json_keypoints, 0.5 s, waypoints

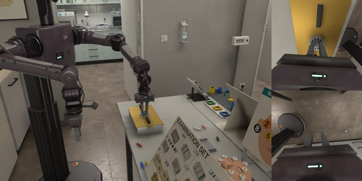R 455 -350 163, 0 0 -100, 54 -84 0, 28. L 599 104 84, 0 0 -100, -82 -57 0, 16. Base. Camera 1015 -1010 709, -36 85 -38, 93 38 -3
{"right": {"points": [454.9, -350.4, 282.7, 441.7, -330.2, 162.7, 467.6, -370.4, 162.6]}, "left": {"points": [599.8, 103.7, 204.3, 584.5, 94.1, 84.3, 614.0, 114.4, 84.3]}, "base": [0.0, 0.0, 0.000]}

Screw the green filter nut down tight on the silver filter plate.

{"right": {"points": [455.2, -350.4, 282.5, 441.9, -330.4, 162.5, 467.9, -370.5, 162.5]}, "left": {"points": [599.5, 103.8, 206.4, 579.6, 90.5, 86.5, 618.9, 117.6, 86.4]}, "base": [-0.1, -0.1, 0.000]}
